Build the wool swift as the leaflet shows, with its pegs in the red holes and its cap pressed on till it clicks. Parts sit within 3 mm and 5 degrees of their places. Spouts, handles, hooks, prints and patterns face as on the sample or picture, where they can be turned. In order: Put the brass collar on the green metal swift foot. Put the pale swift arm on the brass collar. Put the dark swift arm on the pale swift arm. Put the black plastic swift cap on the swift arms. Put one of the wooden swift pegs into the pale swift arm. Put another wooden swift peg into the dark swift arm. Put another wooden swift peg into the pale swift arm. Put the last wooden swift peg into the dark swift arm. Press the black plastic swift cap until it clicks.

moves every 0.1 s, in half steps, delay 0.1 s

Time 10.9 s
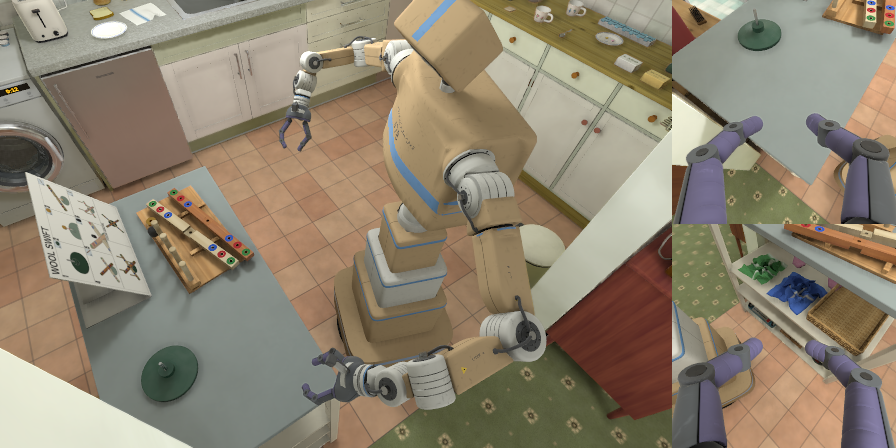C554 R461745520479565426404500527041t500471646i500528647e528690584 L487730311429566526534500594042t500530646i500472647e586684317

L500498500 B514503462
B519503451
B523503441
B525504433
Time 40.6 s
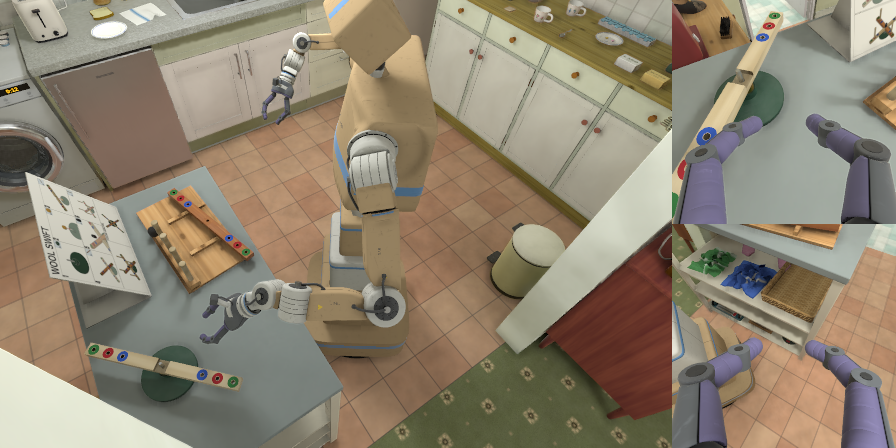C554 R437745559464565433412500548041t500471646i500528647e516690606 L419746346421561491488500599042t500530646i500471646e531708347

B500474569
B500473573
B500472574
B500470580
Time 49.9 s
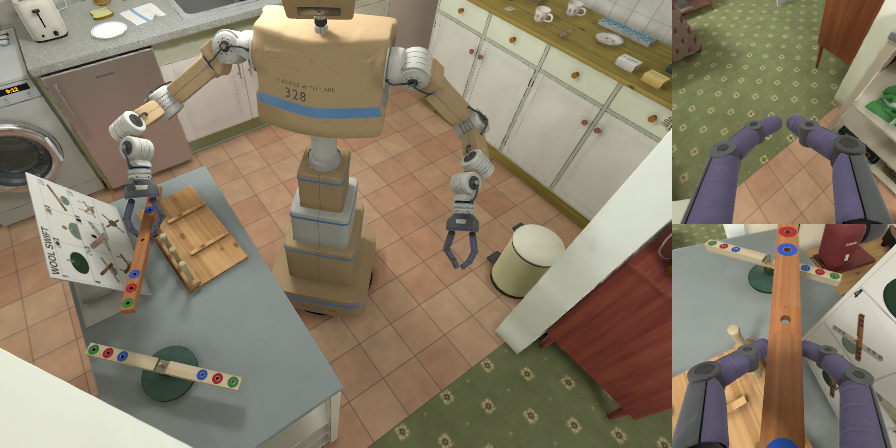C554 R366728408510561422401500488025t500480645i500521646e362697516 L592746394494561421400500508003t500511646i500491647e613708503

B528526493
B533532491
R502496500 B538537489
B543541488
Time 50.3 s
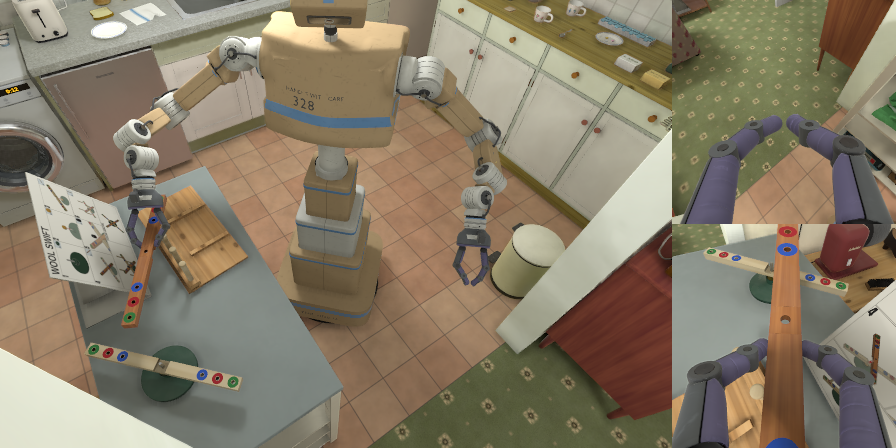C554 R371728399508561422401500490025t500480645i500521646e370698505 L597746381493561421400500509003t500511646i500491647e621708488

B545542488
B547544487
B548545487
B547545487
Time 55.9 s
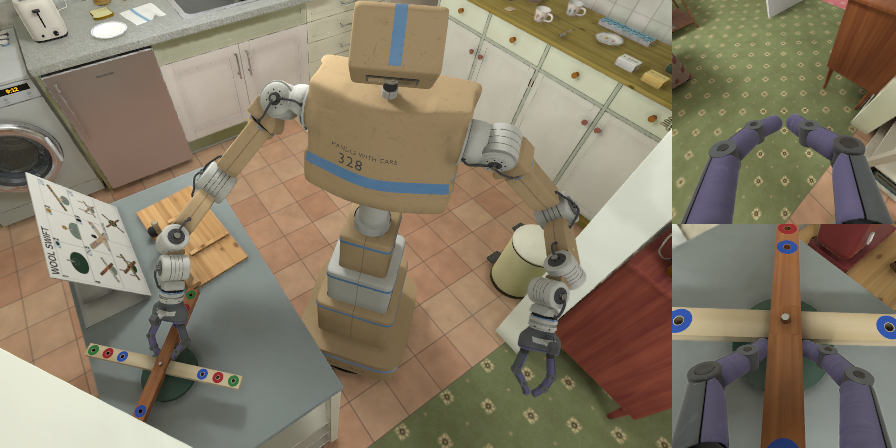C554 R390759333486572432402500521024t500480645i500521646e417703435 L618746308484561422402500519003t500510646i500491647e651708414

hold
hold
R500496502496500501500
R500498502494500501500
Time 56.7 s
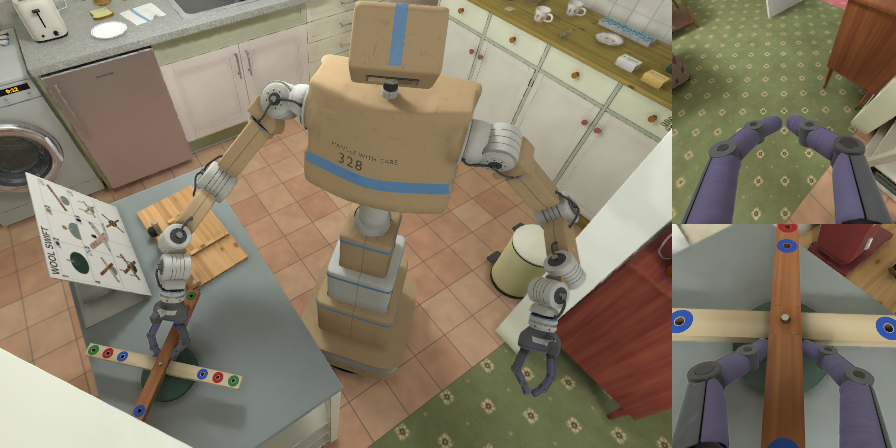C554 R390759333485569429402500520024t500480645i500521646e417705437 L618746308484561422402500519003t500510646i500491647e651708414

R499510504496500501500
R501516504498500501500
hold
hold
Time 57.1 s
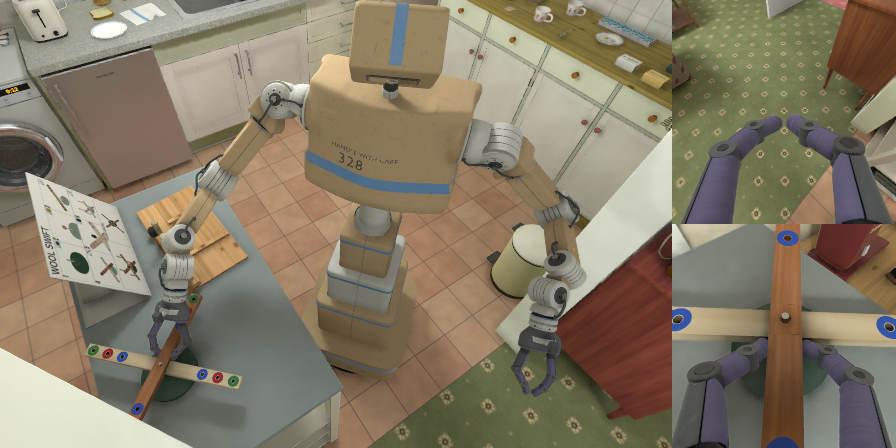C554 R390760333485566426402500520024t500480645i500521646e417706438 L618746308484561422402500519003t500510646i500491647e651708414

R500506502507500498500
R501498502511500497500
R502496500511500497500
R502496500509500498500
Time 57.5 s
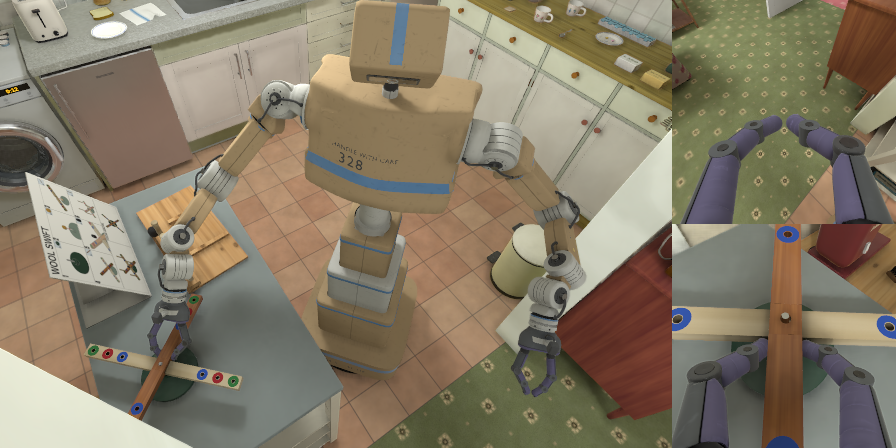C554 R390760333485568428402500520024t500480645i500521646e417705437 L618746308484561422402500519003t500510646i500491647e651708414

hold
R503500503
R503502503498500500500
R501504502
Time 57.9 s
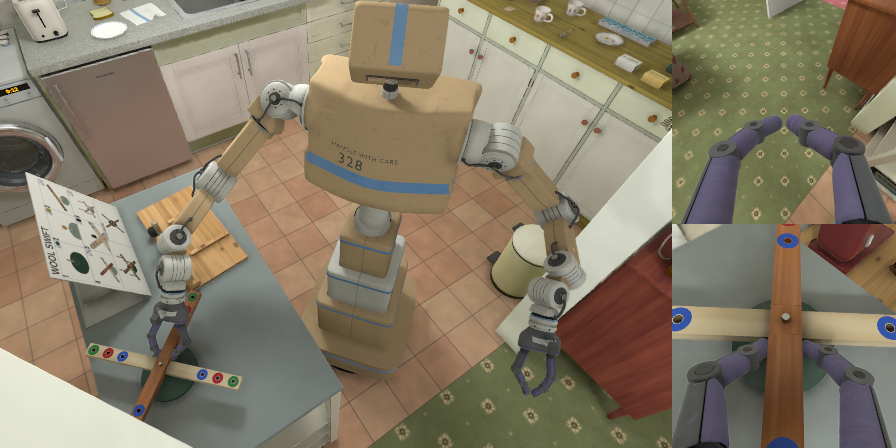C554 R390760333485571431402500521024t500480645i500521646e416704436 L618746308484561422402500519003t500510646i500491647e651708414

R501506504496500501500
R501510504494500501500
R499512504494500501500
R499512504494500501500
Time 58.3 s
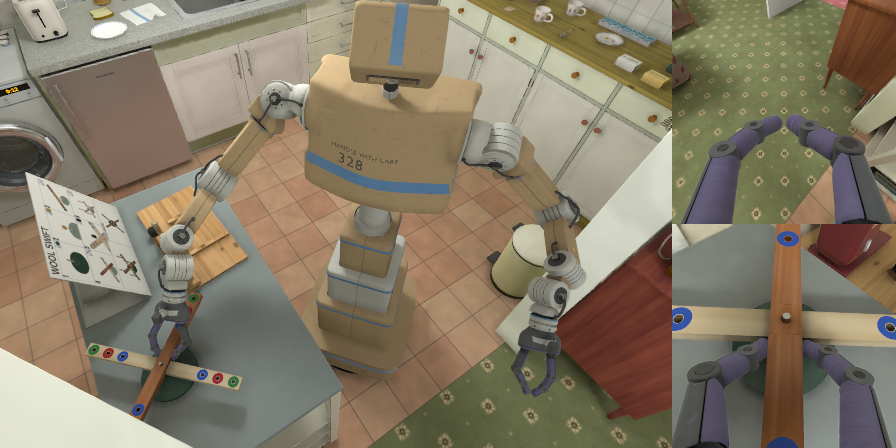C554 R390760333485569429402500521024t500480645i500521646e417705437 L618746308484561422402500519003t500510646i500491647e651708414

hold
hold
R500502502509500498500
R500494502515500497500
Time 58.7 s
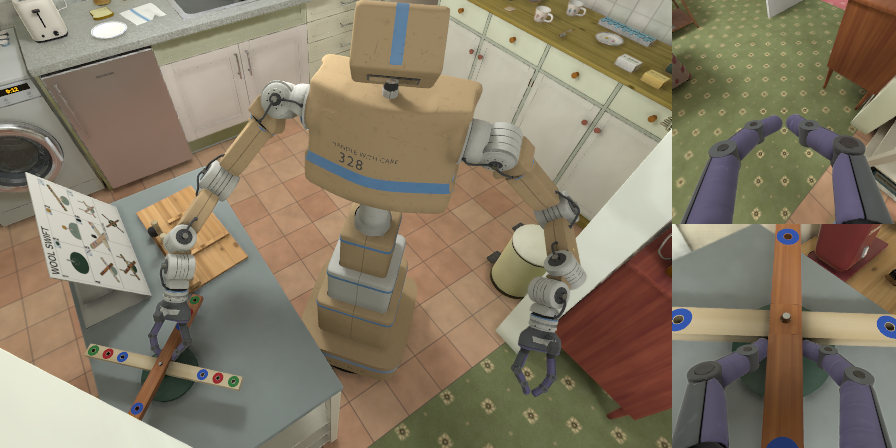C554 R390760333484565426402500521024t500480645i500521646e417706439 L618746308484561422402500519003t500510646i500491647e651708414

R500490502515498497500
R499488504511500497500
hold
R501494504
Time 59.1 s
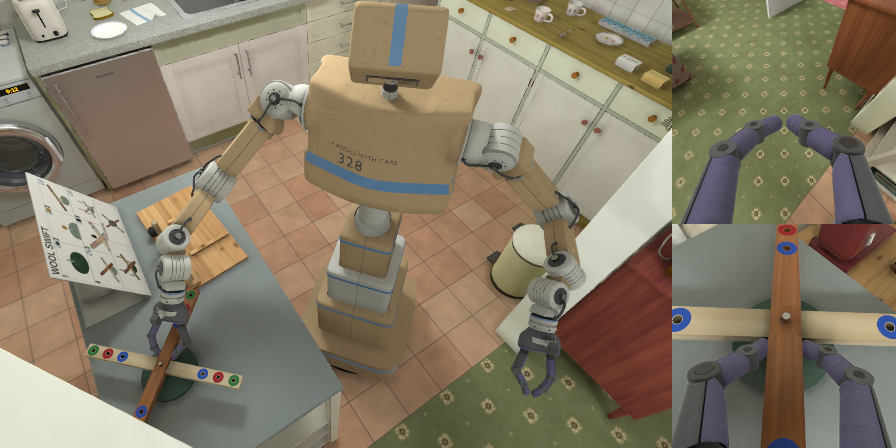C554 R390759333486572432402500520025t500480645i500521646e416703435 L618746307484561422402500519003t500510646i500491647e651708414

hold
R501500504
R501502504
R501502504
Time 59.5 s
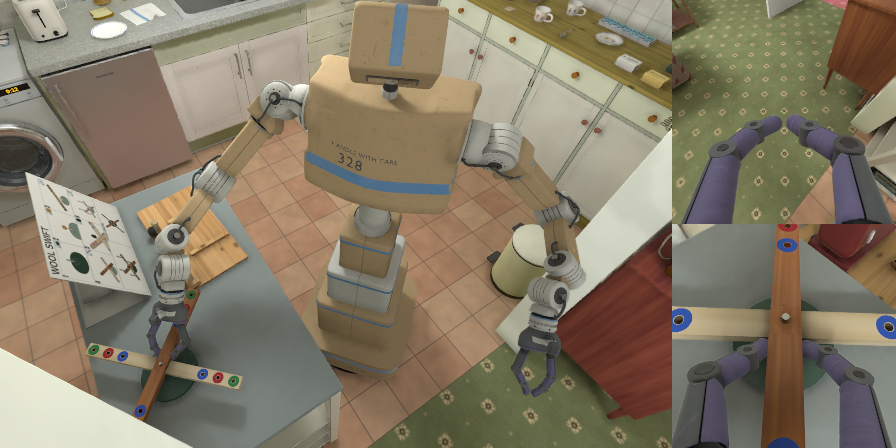C554 R390759333486573433402500521025t500480645i500521646e416703435 L618746308484561422402500519003t500510646i500491647e651708414

R501502502
R500500502
R500498502
R500498502498500500500
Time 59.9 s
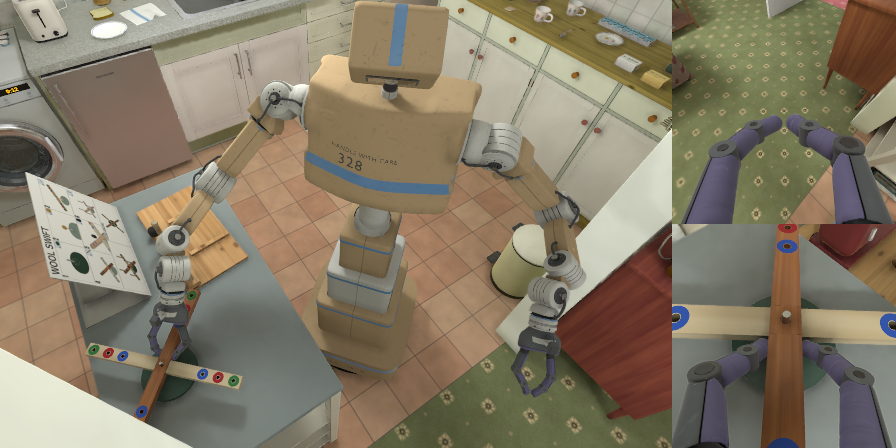C554 R390760333486573433402500521024t500480645i500521646e417703434 L618746308484561422402500519003t500510646i500491647e651708414

hold
R501496502
hold
hold
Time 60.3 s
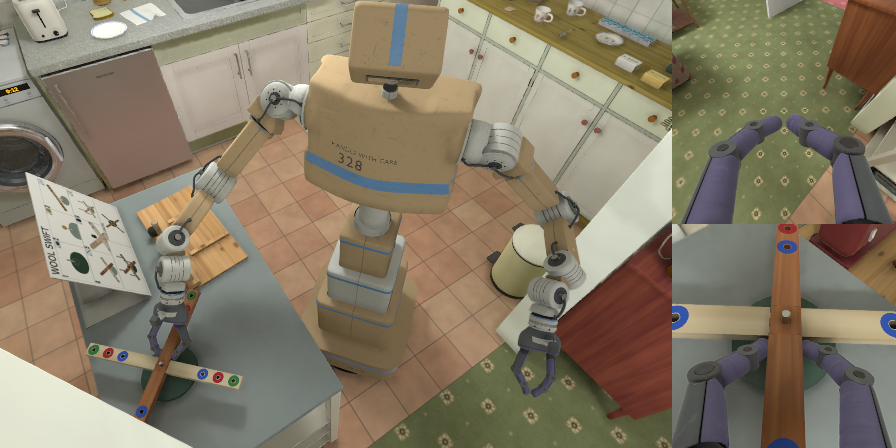C554 R390761333486572433402501521024t500480645i500521646e417703435 L618746308484561422402500519003t500510646i500491647e651708414

R500500502496500501500
R500502502491500502500
R501504504489500503500
R501504504489500502500t500521492i500468485
Rt500507498i500488497
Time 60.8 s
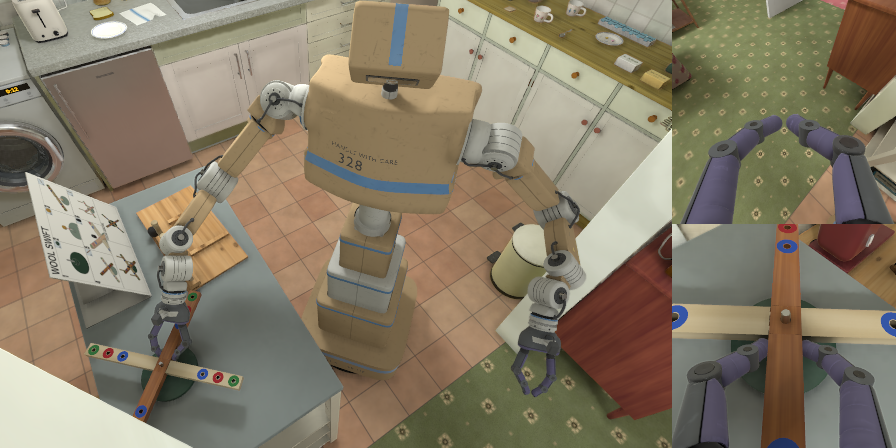C554 R390761333485569429402500521024t500480645i500521646e417705437 L618746308484561422402500519003t500510646i500491647e651708414

Rt500499500i500501500
R500498502500500502500t500497499i500503500
Rt500496500i500505500
Rt500494500i500506500
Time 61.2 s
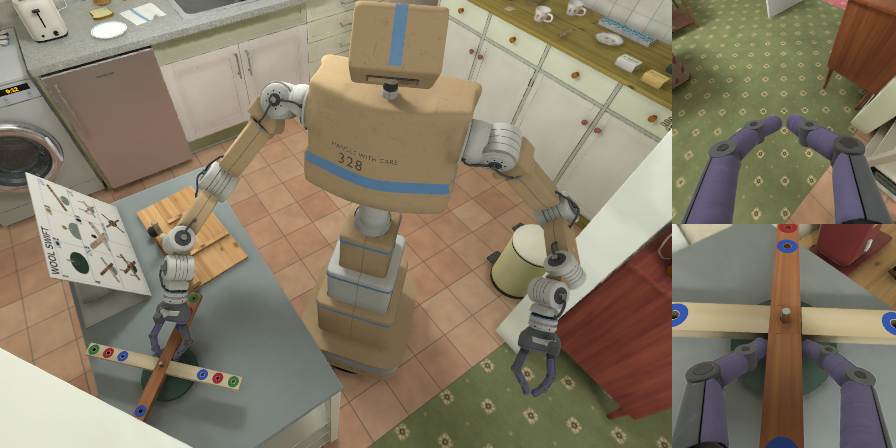C554 R390762333485567427402500521029t500477645i500523646e417706438 L618746308484561422402500519003t500510646i500491647e651708414

Rt500495501
hold
R501494504
R502482511
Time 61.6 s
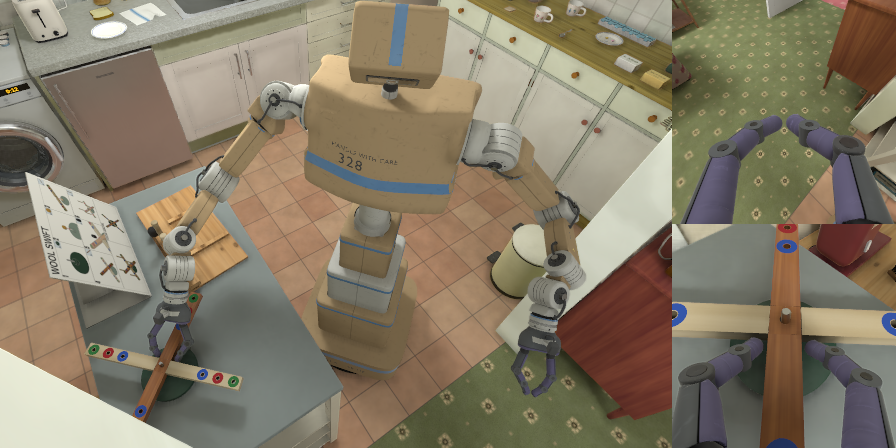C554 R390762333485567427402500521040t500471646i500529646e417706438 L618746308484561422402500519003t500510646i500491647e651708414

R502466519
R498448534500496500500t500507499i500489498
R490436549498494500500t500502500i500497500e463486549
R478436567498494500500t500510498i500486497
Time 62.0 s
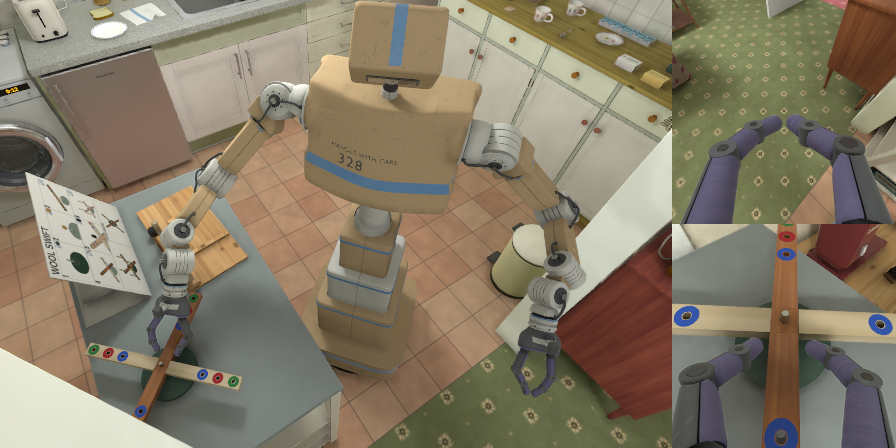C554 R390756337485567427402500520038t500472646i500527646e415706443 L618746308484561422402500520003t500510646i500491647e651708414

R469442579498494500500t500499501i500503501
R463450586498494500500t500498501
R458458589499494498500
R457464591499494498500i500503501
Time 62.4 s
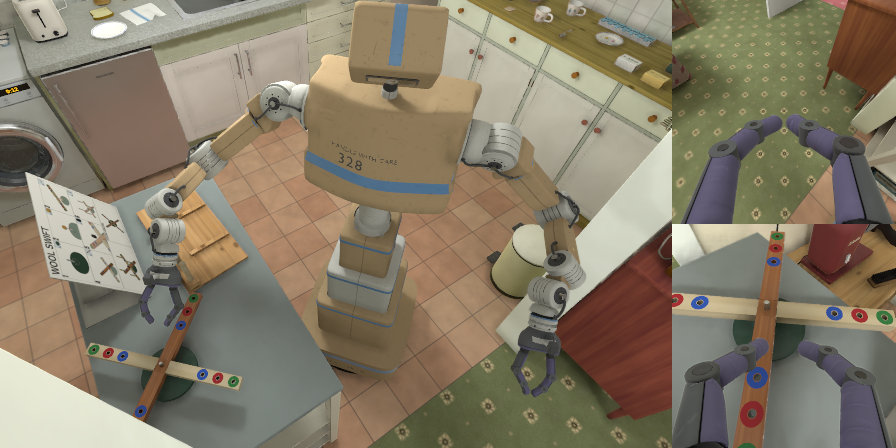C554 R384743353488566426401499516031t500476646i500523646e406702459 L618746308484561422402500520003t500510646i500491647e651708414

R457468594
R456472596500496500500
R456476596500496500500
R458480595498496500500
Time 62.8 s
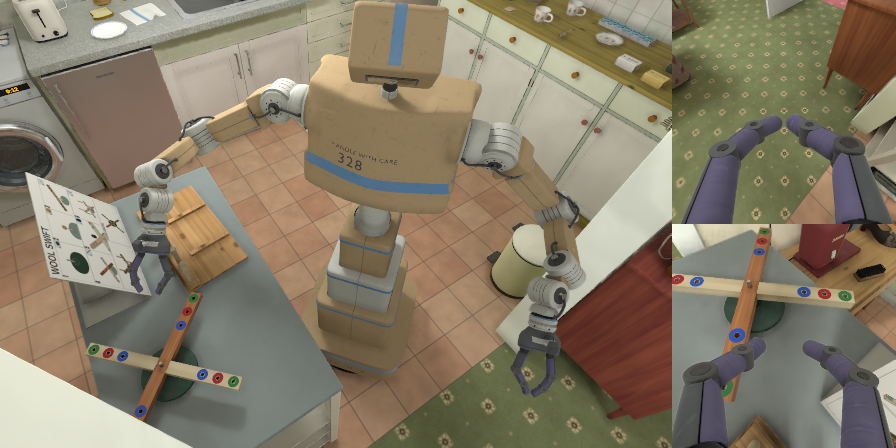C554 R376738370490565425401500513035t500474646i500526647e401694476 L618746308484561422402500520003t500510646i500491647e651708414

R460482595
R462484596
R462488596
R464492598
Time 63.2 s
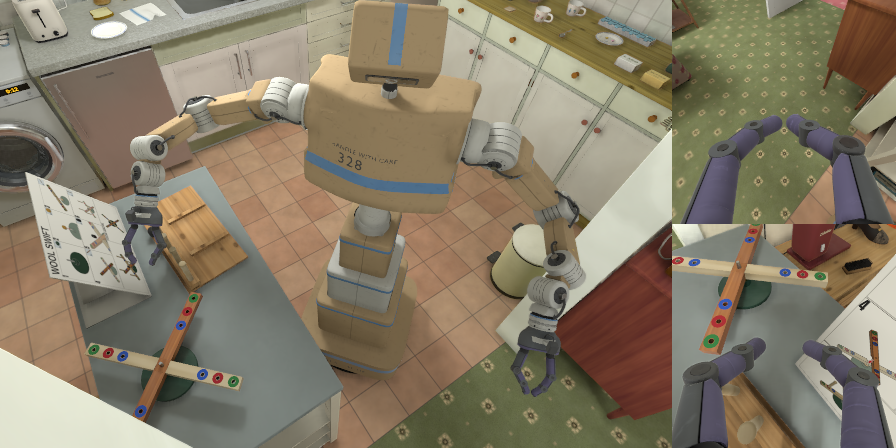C554 R367734390492565424401501511035t500474646i500526647e401687492 L618746308484561422402500520003t500510646i500491647e651708414

R463496602
R465502603502502500500
R466506599502504500500
R468512599
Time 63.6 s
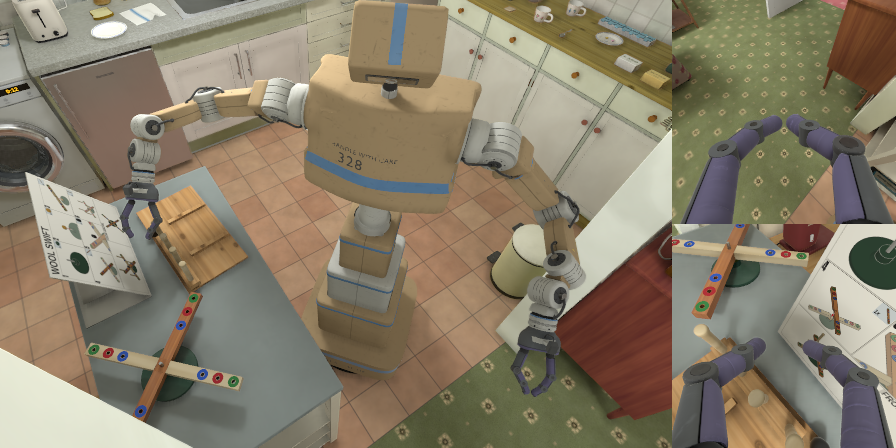C554 R358733413492565424401500511035t500474646i500526647e406686501 L618746308484561422402500520003t500510646i500491647e651708414

R470520600502504500500
R470530598502506499500e509484523
R474540590502506499500
R478552575502506500500
